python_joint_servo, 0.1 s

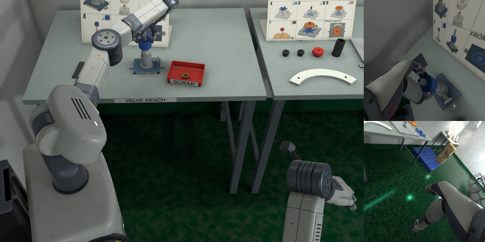R joints 86 42 -56 98 -118 98 -135, 607 -213 237, 0 0 -100, 100 0 0, 96, tips 15 -12 123, 21 106 124, 4 106 125, -13 107 122, -28 104 102. L joints 107 60 -109 33 65 -112 113, 441 743 149, 0 0 -100, 86 -51 0, 47, tips 15 -17 124, 24 -79 125, 6 -80 125, -10 -43 56, -22 -42 51. Torso joints 618. Base. Camera 117 -511 1046, 25 63 -74, 93 -36 0
right.servo_j([1.503, 0.734, -0.969, 1.714, -2.068, 1.706, -2.356])
right.gripper.move(0.096)
right.move_thumb(0.015, -0.012, 0.123)
right.move_index(0.021, 0.106, 0.124)
right.move_middle(0.004, 0.106, 0.125)
right.move_ring(-0.013, 0.107, 0.122)
right.move_little(-0.028, 0.104, 0.102)
left.servo_j([1.867, 1.049, -1.910, 0.583, 1.133, -1.953, 1.980])
left.gripper.move(0.047)
left.move_thumb(0.015, -0.017, 0.124)
left.move_index(0.024, -0.079, 0.125)
left.move_middle(0.006, -0.080, 0.125)
left.move_ring(-0.010, -0.043, 0.056)
left.move_little(-0.022, -0.042, 0.051)
torso.move(0.618)
base.move(0.000, 0.000, 0.000)

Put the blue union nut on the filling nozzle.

right.servo_j([1.502, 0.735, -0.968, 1.716, -2.067, 1.706, -2.355])
left.servo_j([1.803, 1.011, -1.888, 0.487, 1.164, -1.949, 2.026])
left.gripper.move(0.032)
left.move_thumb(0.016, -0.037, 0.120)
left.move_index(0.023, -0.069, 0.124)
left.move_middle(0.006, -0.070, 0.123)
left.move_little(-0.021, -0.041, 0.051)
